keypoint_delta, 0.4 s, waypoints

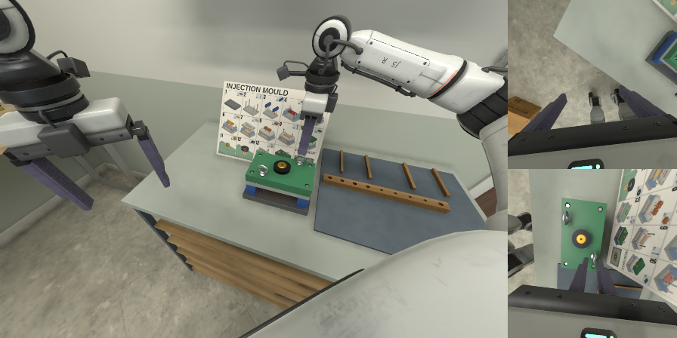R 146 306 399, 0 100 0, 36 0 93, 21. L -250 265 209, 0 100 0, 92 0 40, 128. Base. Camera 489, 0 70 71, 100 0 0

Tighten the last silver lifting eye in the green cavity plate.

R477452444474500429527500570 L500500500 B500500500
